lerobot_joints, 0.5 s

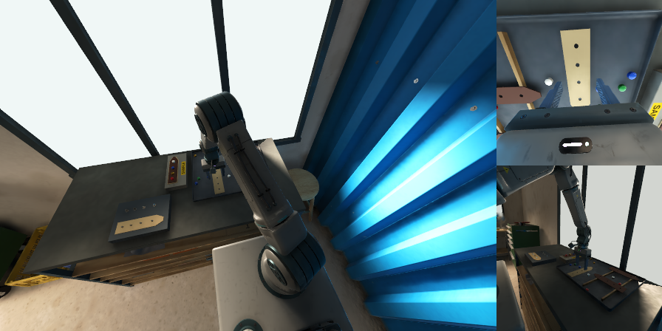R joints -23 48 -6 99 8 33 10, 561 172 43, 0 0 -100, -4 100 0, 66. Torso joints 543. Base. Camera -1 132 769, 62 -15 -77, -24 -97 0
{"j1.pos": -22.9, "j2.pos": 48.0, "j3.pos": -5.6, "j4.pos": 99.2, "j5.pos": 8.1, "j6.pos": 33.2, "j7.pos": 10.1, "grip.pos": 60, "t1.pos": 542.7, "forward.pos": 0.0, "left.pos": 0.0, "turn_left.pos": 0.0}

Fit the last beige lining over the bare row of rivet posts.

{"j1.pos": -22.9, "j2.pos": 49.4, "j3.pos": -5.7, "j4.pos": 99.1, "j5.pos": 8.6, "j6.pos": 31.9, "j7.pos": 11.0, "grip.pos": 60, "t1.pos": 542.7, "forward.pos": 0.0, "left.pos": 0.0, "turn_left.pos": 0.0}
